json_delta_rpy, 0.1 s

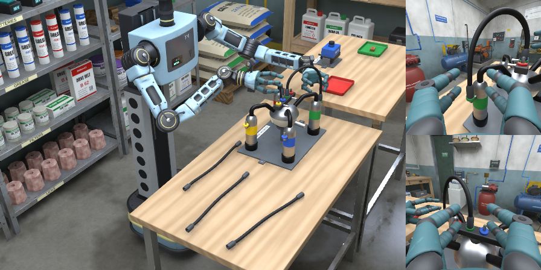R 568 48 266, 95 29 -5, 30 -95 7, 44, tips 18 -30 131, 19 31 131, -19 33 131, -19 -31 131. L 661 227 200, 61 -79 1, -79 -61 -4, 44, tips 18 30 131, 19 -31 131, -19 -30 131, -19 30 131. Base. Camera 1389 -1568 1179, -51 67 -54, 82 58 -5

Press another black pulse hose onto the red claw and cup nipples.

{"right": {"position": {"x": -4.6, "y": -11.4, "z": -1.1}, "rotation": {"roll": -3.6, "pitch": 3.6, "yaw": 2.9}}, "left": {"position": {"x": -12.5, "y": -10.3, "z": 6.4}, "rotation": {"roll": 1.3, "pitch": 1.3, "yaw": -1.3}}}
